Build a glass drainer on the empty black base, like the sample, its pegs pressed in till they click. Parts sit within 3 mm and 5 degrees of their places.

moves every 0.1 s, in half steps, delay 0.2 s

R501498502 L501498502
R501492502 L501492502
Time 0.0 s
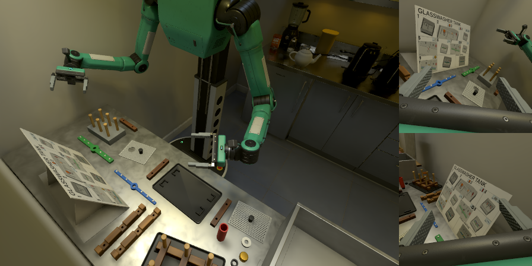C543 R367632450523519405407477473110e417650565 L500649387401510510507470595110e590646467

R501478502e499482498 L501478502e499482498
R501462502e499464498 L501462502e499464498
R502452504e497456499 L502452504e499456498
R502450504e497458499 L502450504e501458497
R501454502e496460497 L501454502e501460497
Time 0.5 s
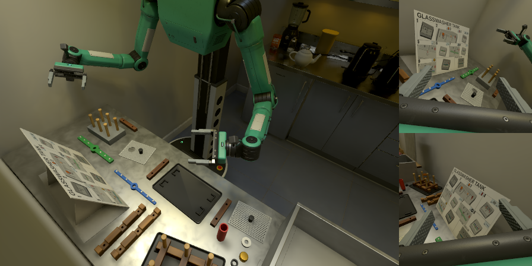C543 R367623450523519405407477473110e417644565 L500640387401511510507470595110e590639467

R501464502e499462498 L501464502e497462499
R501480502e504466500 L501478502e494468501
Le496484500
L499498503
hold
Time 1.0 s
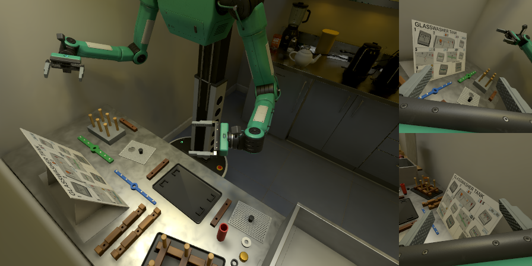C543 R367617450523519405407477473110e418635565 L500634387401511511507470595110e589630468

hold
hold
B500500503
B500501513
B500503527
B500505540
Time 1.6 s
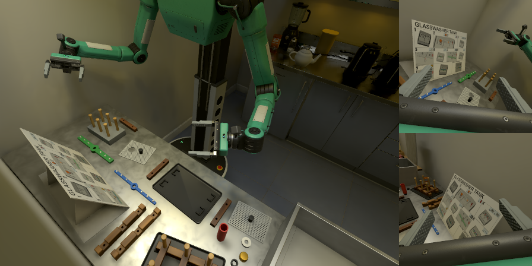C543 R369617448525519405407477471110e417635564 L502634387401511509505470595110e591631469

B501506551
B501507561
B500507567
B500508571
B500508572
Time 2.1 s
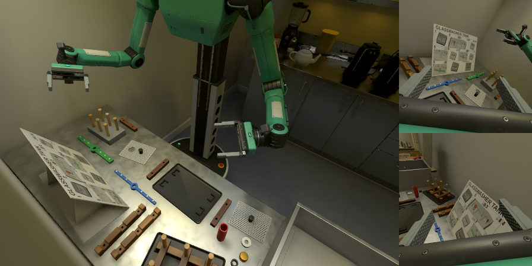C543 R389617422542519411414477455110e415635542 L531634386401511491488470595110e605631484

B500508569
B500507564
B501506556
L498498502 B501505546
B500504534
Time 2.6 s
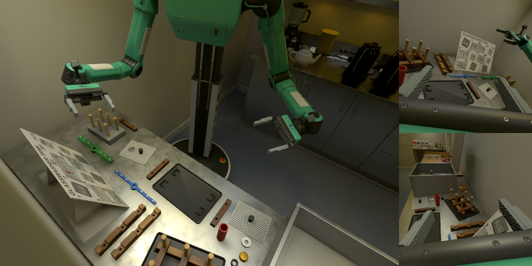C543 R425617392563519425428477434110e420635515 L572634394407510466464470589110e617631507

B500502520
B500501509
R496498504 B501501510
B501502522
B502503536
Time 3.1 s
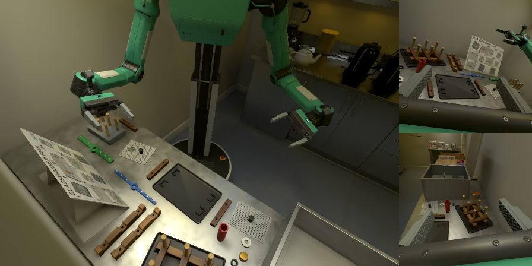C543 R440617383570519431435477427110e422635507 L587634399411511457455470585110e620631515

B503504548
B504505558
B504506565
B504507570
B504507572
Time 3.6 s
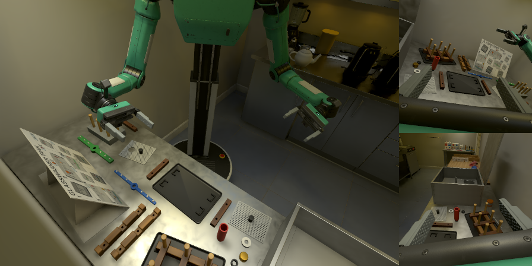C543 R473617368582519446451477416110e431635486 L613634413421511440440470574110e623631533

B505506571
B504506566
B504506559
B503505550
B502503539
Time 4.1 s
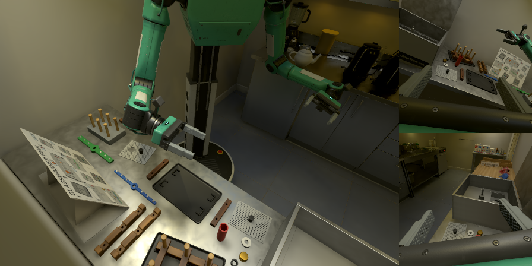C543 R519617360593519469474477406110e448635463 L643634439439511422423470556110e622631557

B501502526
B501501512
hold
hold
hold
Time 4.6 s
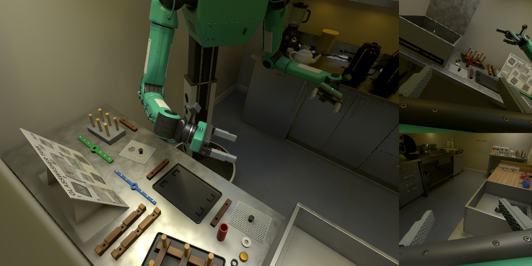C543 R534617360596519477482477404110e455635456 L651634449446510417418470550110e620631565

hold
hold
hold
R499502502498500503500
R499512504491498508500
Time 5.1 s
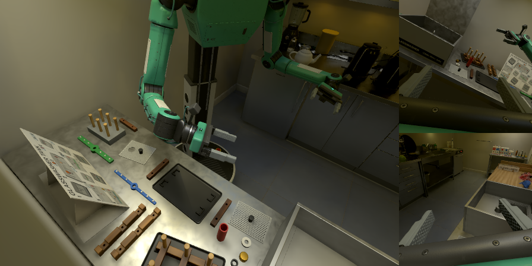C543 R534617360596519477482477404110e455635456 L651634449446510417418470550110e620631565

R500522507484494515500
R500530507476492522500
R497540508470490530500e485494494
R494550511464486538500e482494494
R492558511458482543500e473490492
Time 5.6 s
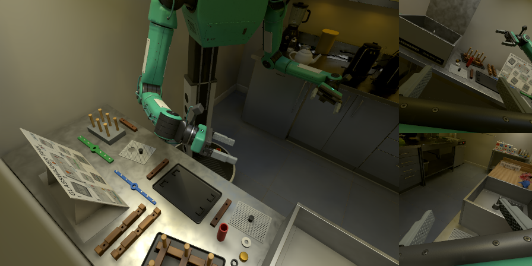C543 R534623361593529478491461408110e451634456 L651634449446511417418470550110e620631565

R486566512452476547500e469488492
R478574513448470553500e466486492
R469578514444464558500e462486491
R459578514443458562500e460482490
R449578512441450568500e458480489
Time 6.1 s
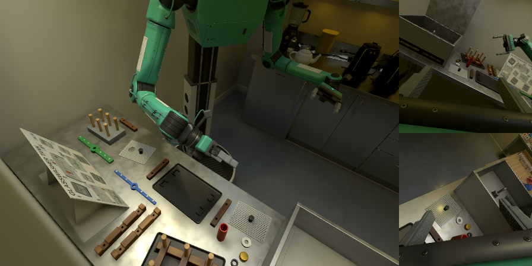C543 R531641363578559478535430437110e442631454 L651634449446511417418470550110e620631565

R440574510442442571500e457478488
R431570508444436575500e456476489
R422564507447430578500e456474489
R416556505450426580500e454472491
R413546502456422582500e454470491
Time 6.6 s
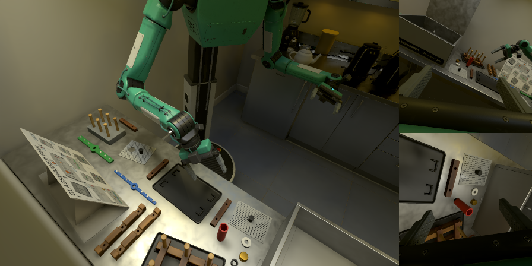C543 R515662366541586469591460510110e430625452 L651634449446511417418470550110e620631565

R412534501461420586500e457468490
R413522500465420586500e457468490
R417514500471422586500e458466493
R420504500475424586500e460466493
R427496500480426587500e462466494
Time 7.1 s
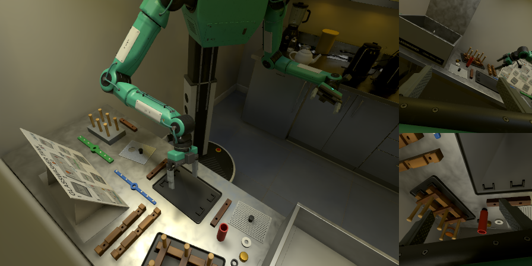C543 R489673366496584446544549575110e417615450 L651634449446511417418470550110e620631565

R436490502484432585500e466466495
R444486505486436582500e468466496
R451484506487440578500e470468497
R460482507489448574500e472470497
R466480509491454568500e475472496
